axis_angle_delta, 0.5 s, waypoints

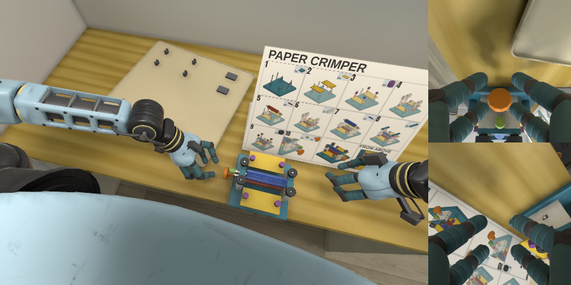R 350 -214 122, 23 29 -93, -78 63 0, 24, tips 19 -20 131, 19 20 131, -19 20 131, -19 -20 131. L 294 104 56, 5 -56 -83, 100 9 0, 23, tips 19 20 131, 19 -20 131, -19 -20 131, -19 19 131. Base. Head 19 63. Camera 112 20 597, 43 15 -89, 33 -94 0

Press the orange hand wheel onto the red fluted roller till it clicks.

right position: -3.2 4.8 -6.0; rotation: 0.18 -0.06 0.98 43.0; gripper: 2.4; thumb: 0.0 0.1 0.0; index: 0.0 0.0 0.0; middle: 0.0 0.0 -0.1; ring: 0.0 0.0 0.0
left position: 0.1 0.0 0.0; rotation: -0.87 -0.38 -0.32 0.2; gripper: 2.4; thumb: 0.0 0.0 0.0; index: 0.0 -0.1 0.0; middle: 0.0 0.0 0.0; ring: 0.0 0.0 0.0
base: 0.0 0.0 0.0
